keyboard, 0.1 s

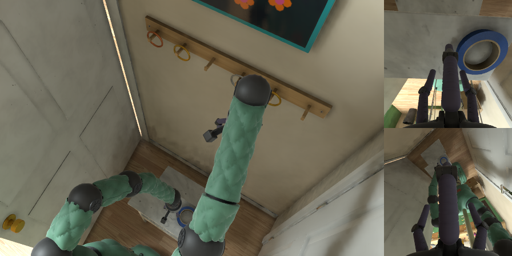R 140 800 383, 0 100 0, 84 0 -54, 102. L -64 1680 400, 0 100 0, 100 0 -4, 65. Camera 2233, 2 88 47, 100 -2 0

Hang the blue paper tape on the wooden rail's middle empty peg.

L> d1 s2
